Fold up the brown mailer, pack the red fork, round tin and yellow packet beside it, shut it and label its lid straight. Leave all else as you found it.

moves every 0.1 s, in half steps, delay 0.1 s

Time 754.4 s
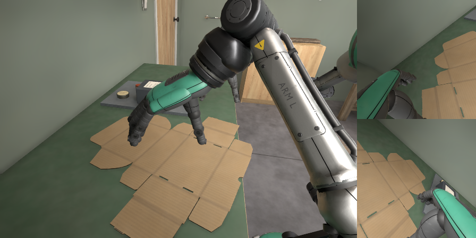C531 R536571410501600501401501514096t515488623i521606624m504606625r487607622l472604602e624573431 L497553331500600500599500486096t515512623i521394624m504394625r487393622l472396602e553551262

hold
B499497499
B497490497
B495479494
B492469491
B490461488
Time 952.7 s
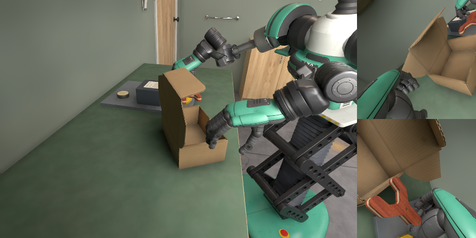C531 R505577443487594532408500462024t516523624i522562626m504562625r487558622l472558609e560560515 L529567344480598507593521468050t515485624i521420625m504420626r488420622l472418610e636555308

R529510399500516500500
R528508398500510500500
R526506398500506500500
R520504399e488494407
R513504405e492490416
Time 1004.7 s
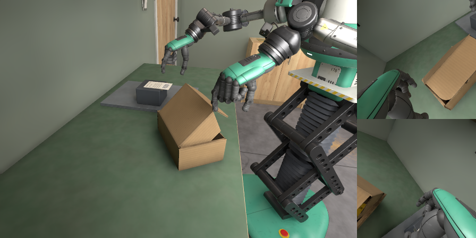C531 R496559444484599493408483465041t515508625i515585626m506544575r490540566l479539559e568521531 L534555366496600500600504509041t515492624i515415626m506457574r490460566l479461560e623526312

hold
Li500499500
L494498510499496498500
L483496527500490496500t501492500i501507500m500500499r500499499l500500499
L464492548502482490500t500498500i500501500m500499500r500499500l500499500
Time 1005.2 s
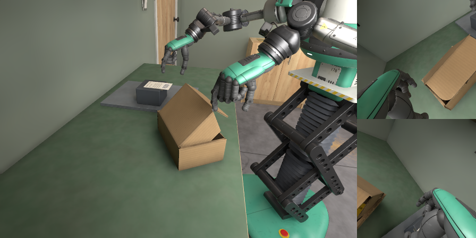C531 R496559444484598493408483465041t515508625i515585626m506544575r490540566l479539559e568521531 L533555366497600500599503510042t515492624i515414626m506457574r490460566l479461560e621526312

L448490565504476487500t500495500i500504500e404500562
L443492573503476485500t500502500i500499500m500500501r500500501l500500501
L448498573502476486500
L458510563502482490500t500502500
L472526551502490495500
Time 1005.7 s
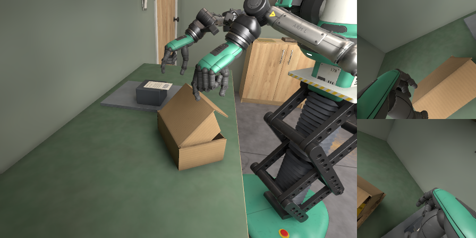C531 R496559444484599493408483466041t515508625i515585626m506544575r490540566l479539559e568521531 L521553383509600503595491529037t515489625i515418626m506456574r490460566l479461560e599527329

L484534533
L491536518500498500500
L497532506
L501524502
L501512502
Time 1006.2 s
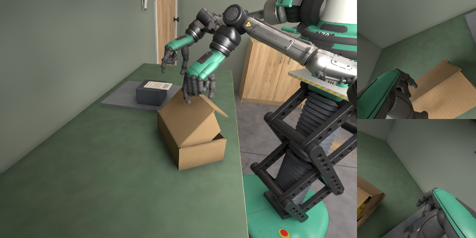C531 R496559444484598493408483466041t515508625i515585626m506544575r490540566l479539559e568521531 L517561391512599504593488534037t515489625i515417626m506456575r490460566l479461560e594529337

L500504500
hold
L502500499
hold
L504502500498500505500t500494500i500505500
L508508503497500511500t500488500i500511500
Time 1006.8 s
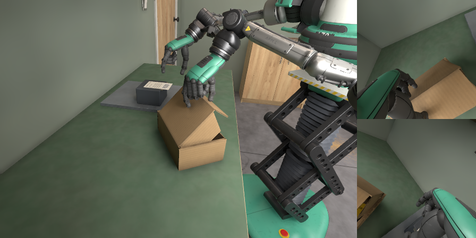C531 R496559444484598493408483466041t515508625i515585626m506544575r490540566l479539559e568521531 L517563391511599504593488534037t515489625i515417626m506456575r490460566l479461560e594530337

L511512503492500520500t500501500i500511500
L507512501490500528500t501497499i501505499m500500499r500500499l500500499e518508484
L503510501490500532500t500496499i501503499m500500497r500500497l500500497e518506484
L500510500489500531500t500488499i500505499
L500510500490500528500t500491499i500505499m500500497r500500497l500500497
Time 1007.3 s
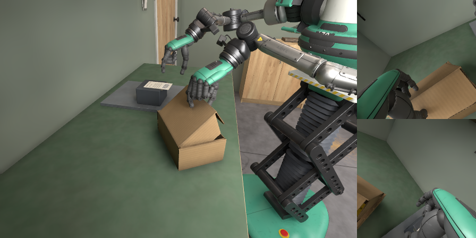C531 R496558444484598493408483466041t515508625i515585626m506544575r490540566l479539559e568521531 L518565391491600497594509534029t515485624i516426625m506456573r491460565l479461559e598532334

L497510499490500528500t500492499i500506499m500500497l500499498
L497510499491500523500i501506499r499499498
L500508500494500514500
R500500500 L503508501497500511500t501495500i500504500
L505512502497500511500
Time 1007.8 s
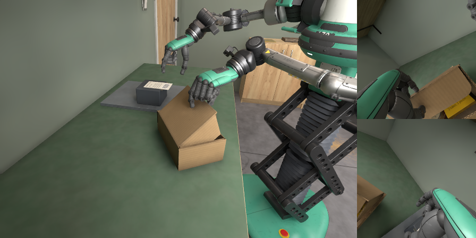C531 R496559444484598493408483466041t515508625i515585626m506544575r490540566l479539559e568521531 L517567391471595490589531533019t515477623i516431624m506456569r490459561l478460556e601535332

L508516503494498514500t501495500i500504500
L511524503491498521500t501495499i501506499
L513528504491500525500t501494500
L513530504491500525500m500500499r500500499l501500499e512516501
L512526505491500523500m500499498r500500498l501500498
